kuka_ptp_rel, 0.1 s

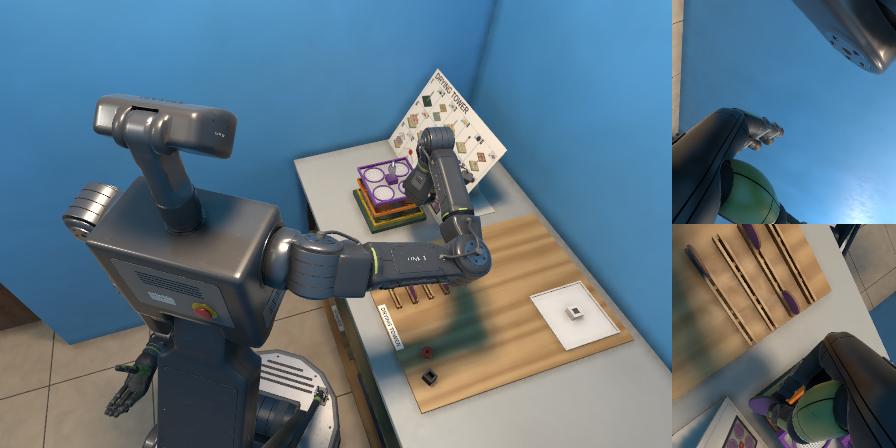R joints 53 56 -42 92 -107 102 61, 494 -387 966, 52 -28 -81, -63 52 -58, 0, tips 15 38 124, 17 51 126, 7 45 63, -10 43 56, -22 42 51. L joints 8 17 -120 26 117 -99 -7, -144 284 701, -64 16 75, 77 15 62, 96, tips 15 12 123, 21 -106 124, 4 -106 125, -13 -107 122, -28 -104 102. Torso joints 458. Base. Camera -364 -386 1854, 61 19 -77, 29 -96 -1

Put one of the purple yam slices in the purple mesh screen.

R: PTP_REL {A1 1.75, A2 -2.86, A3 -2.16, A4 -0.51, A5 -3.46, A6 -0.01, A7 -1.04}
